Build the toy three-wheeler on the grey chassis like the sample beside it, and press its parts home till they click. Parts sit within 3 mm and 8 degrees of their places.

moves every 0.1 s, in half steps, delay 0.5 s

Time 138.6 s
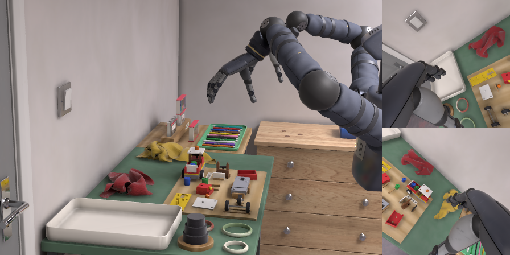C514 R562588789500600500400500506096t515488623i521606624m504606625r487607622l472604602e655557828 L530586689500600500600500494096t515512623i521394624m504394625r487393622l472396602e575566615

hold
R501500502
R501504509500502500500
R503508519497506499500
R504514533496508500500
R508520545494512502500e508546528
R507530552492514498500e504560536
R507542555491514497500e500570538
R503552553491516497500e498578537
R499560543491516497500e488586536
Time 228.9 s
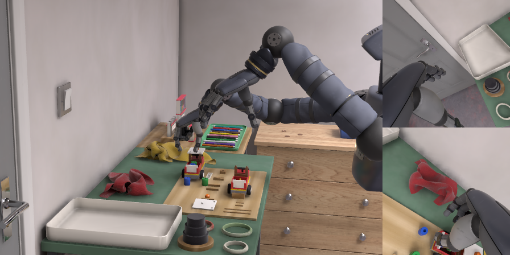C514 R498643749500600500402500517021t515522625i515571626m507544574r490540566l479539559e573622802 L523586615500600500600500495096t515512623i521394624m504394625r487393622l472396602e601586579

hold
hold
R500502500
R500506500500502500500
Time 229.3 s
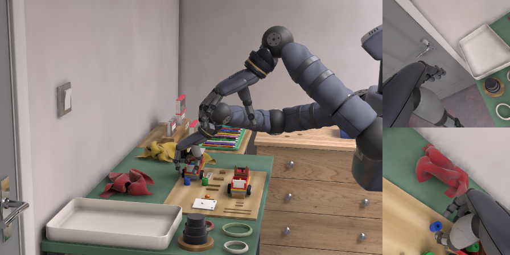C514 R498660749500600500402500517018t515524625i515569626m506544574r490541566l479539559e576630803 L523586615500600500600500495096t515512623i521394624m504394625r487393622l472396602e601586579

R500514500
R500520500t500506500i500495500
R500518500i500494500
R501510502t500506500i500494500
Rt500505500i500494500
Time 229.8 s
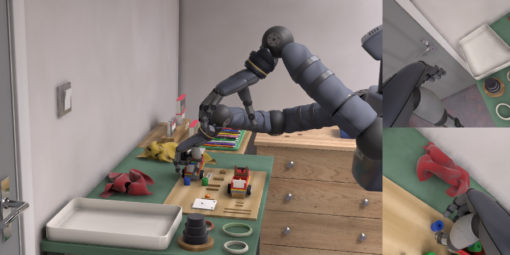C514 R498661749500600500402500518018t515524625i515569626m506544575r490541566l479539559e576631803 L523586615500600500600500495096t515512623i521394624m504394625r487393622l472396602e601586579

Rt500505500i500494500
Rt500503499i500497499
R500500500t500507497i501493497m500500498r500500498l500500499
Rm500500497r500500497l500500497
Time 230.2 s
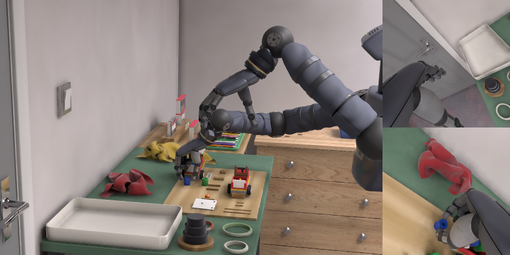C514 R498665749500600500402500518011t515529625i515565626m506544575r490541566l479539559e576632803 L523586615500600500600500495096t515512623i521394624m504394625r487393622l472396602e601586579

Rt501509498i501492498
R502498499m500500497r500500497l501500497
R508486495m500500497r500500497
R520470487t501508498m500500497l501501498
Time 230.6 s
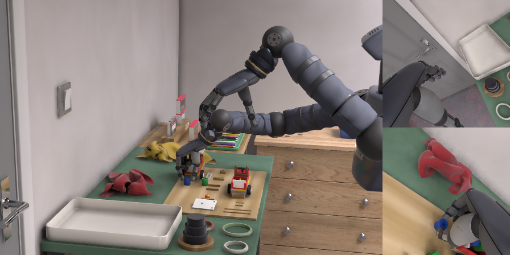C514 R498665749500600500402500518008t515530625i515562626m506544575r490541566l479539559e577632803 L523586615500600500600500495096t515512623i521394624m504394625r487393622l472396602e601586579

R545440474m500500497r500501497l500501498
R568416458
R584422449m500500497l500501499
R590444444e486454497
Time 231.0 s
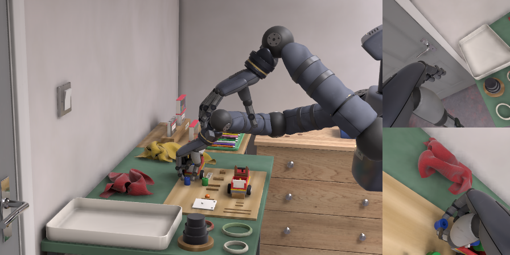C514 R498664749500600500402500518007t515531624i515562626m507544571r490540562l479539556e576632803 L523586615500600500600500495096t515512623i521394624m504394625r487393622l472396602e601586579

R592472443e486438500
R590492444e485436495
R587512447e485442488
R578522452e486446485
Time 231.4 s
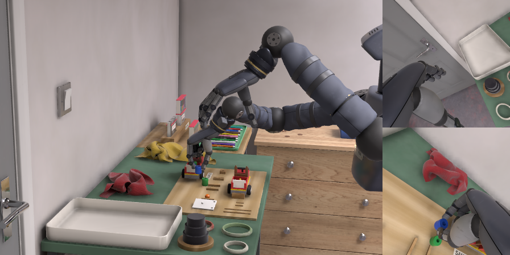C514 R509651742499600500402499518007t515531624i515562626m507544568r490541559l479540554e575628803 L523586615500600500600500495096t515512623i521394624m504394625r487393622l472396602e601586579

R557528466e490462488
R531528482e495490492
R512516492e498502497
Re499504498
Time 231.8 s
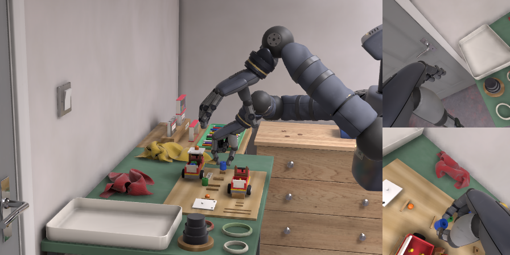C514 R529646730499600500402499518007t515531624i515562626m507544566r490541559l479541553e572617803 L523586615500600500600500495096t515512623i521394624m504394625r487393622l472396602e602586579

hold
R500500500
R500500500
R501504502
